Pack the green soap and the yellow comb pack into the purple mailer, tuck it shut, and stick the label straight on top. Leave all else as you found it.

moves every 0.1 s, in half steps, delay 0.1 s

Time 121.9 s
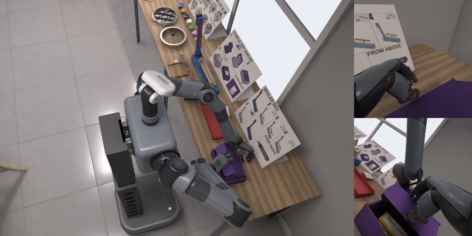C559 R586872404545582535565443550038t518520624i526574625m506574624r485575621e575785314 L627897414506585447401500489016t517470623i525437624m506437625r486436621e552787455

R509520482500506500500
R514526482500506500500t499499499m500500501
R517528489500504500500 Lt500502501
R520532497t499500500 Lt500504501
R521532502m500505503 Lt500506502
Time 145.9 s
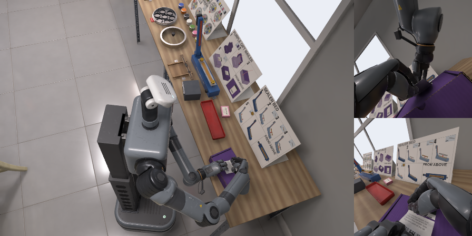C559 R604890410458567561582499557000t516541623i524552625m506553625r487547618e550811316 L591887398572557538447582479003t517464623i524444623m506444625r487449620e501846448

R499514493 L490496493t500510500r499488500
L489498492t499508500i500495501r499491500
R500512496 L488498493t499505500
L488498493
L484498492e498502504
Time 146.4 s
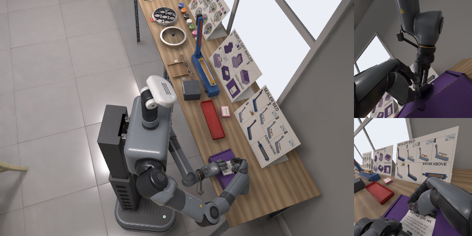C559 R604890409457567561582500557000t516541623i524552625m506553625r488542616e550811317 L589886397572557538447582479024t517476624i525436625m506435625r486435620e499846448

R501510498i500498499 L482498491t499500500e497502501
L482498488t499499500
L478498486t499498499
R504506500 L470498484t499498499
R509504500 L461496479t499497499
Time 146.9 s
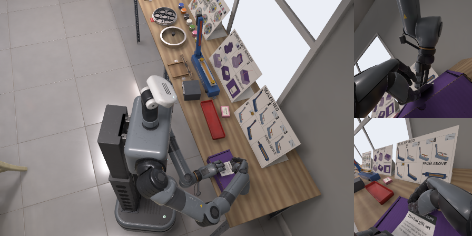C559 R605890409457567561582501557000t516541623i524553625m506553625r488539614e550811317 L584886395572557539447582479023t517475623i525435625m506435625r486435620e498847448

R510502503 L458496477
R510502503 L462500482t500498500
R509502505 L481502490
hold
R502504501
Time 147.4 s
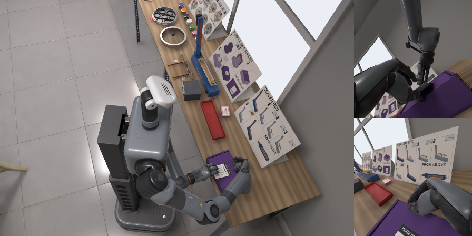C559 R607890410457567561582500557000t516541623i524553625m506553625r488544617e550811319 L576886390572557538447582479020t516472623i525435625m506435625r486435620e494847446

Ri500497499 L502500501t501500501
hold
hold
hold
hold
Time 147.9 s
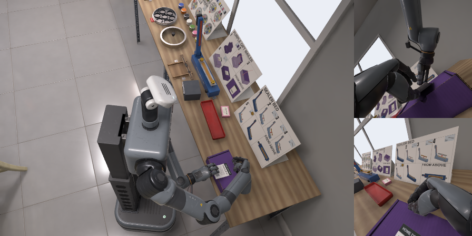C559 R607890410457567561582500557000t516541623i524552625m506553625r488544617e550811319 L576886391572557538446582479020t517472624i525435625m506435625r486435620e494847446

hold
L502502501t500493500i500505500m500505500r500504500
hold
L500504500i500505500m500505500r500504500
Lt500494500i500505500m500505500r500504500
Lt500494500i500505500m500505500r500504500
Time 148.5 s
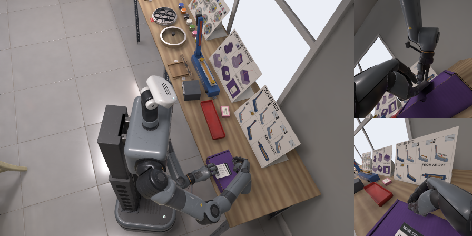C559 R607890410457567561582500557000t516541623i524552625m506553625r488544617e550811319 L576886390572557538447582479007t517465624i525441625m506441625r486439621e494847446

Lt500494500i499505500m500505500r500504500
Lt500495500i499506500m500506500r500504500
Lt500497499i500501500m500501500r501507500
Lt501494497i500503498m500500499r501507500
Lt501491496m500500498
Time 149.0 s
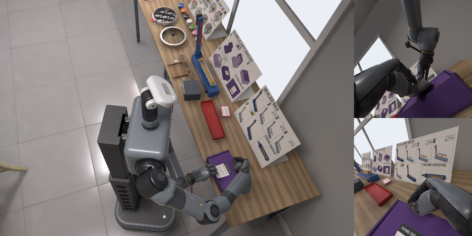C559 R607890410457567561582500557000t516541623i524552625m506553625r488544617e550811319 L576886390572557538447582479000t517460624i524445625m506445625r487448621e494847446

Lt501492497i500503498
Lt501492498i500505499m500504499r500502500
hold
hold
hold
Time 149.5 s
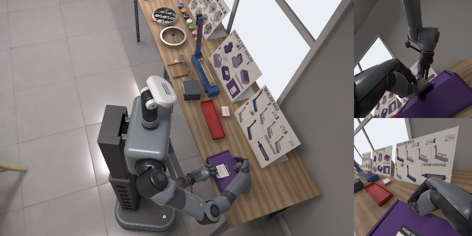C559 R607890410457567561582500557000t516541623i524552625m506553625r488544617e550811319 L576886390572557538447582479000t517459624i524446625m506445625r487451621e494847446

hold
L507492504
L514482508
Rt500503499 L517478507
L518478505
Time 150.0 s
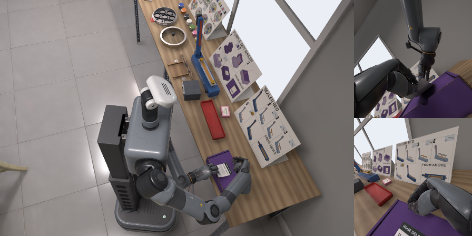C559 R607890410457567561582500557000t516541623i524552625m506553625r488544617e550811319 L578883392572557538446582479000t517459624i524446625m506446625r487451621e494847447

L517480507e510500512
L519480508
L519480508
L519480508
L517480507
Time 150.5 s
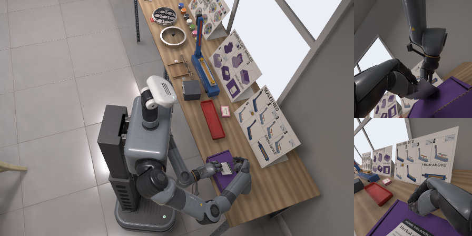C559 R607890410457567561582500557000t516542623i524552625m506553625r488544617e550811319 L582878393572558538446582478000t517459624i524446625m506446625r487451621e495847449

L515478506
Rt501503499 L512478504
L509478505
L507478504
L505480503
